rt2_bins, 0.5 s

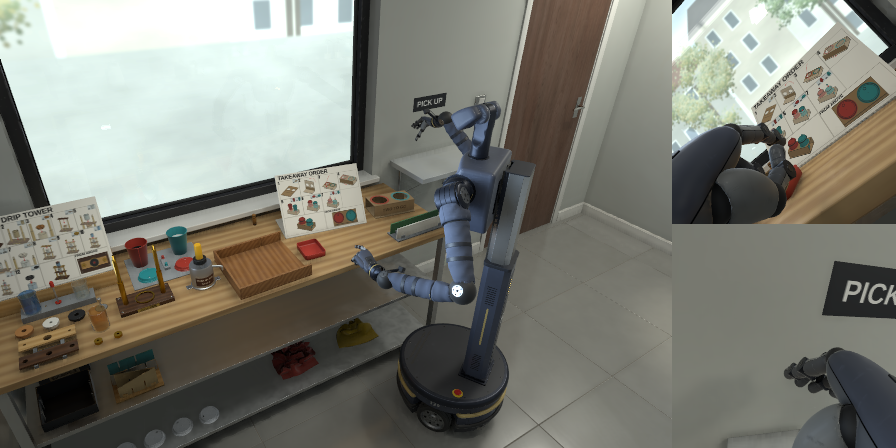R 524 -586 1156, 58 8 -81, 50 -82 27, 96, tips 15 -12 123, 21 105 124, 4 106 126, -12 107 121, -28 104 103. L 418 263 862, 67 -34 -66, -55 36 -75, 0, tips 33 -78 94, 28 -110 121, 6 -40 64, -10 -37 59, -22 -38 54. Base. Camera -315 1755 2041, 42 -75 -51, -87 -50 1

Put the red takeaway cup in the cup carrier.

0 129 129 128 128 128 128 0 128 128 128 128 128 128 128 128 128 128 128 128 128 128 128 127 129 128 128 128 130 255 128 128 128 128 128 128 128 128 128 128 128 128 128 128 128 128 128 167
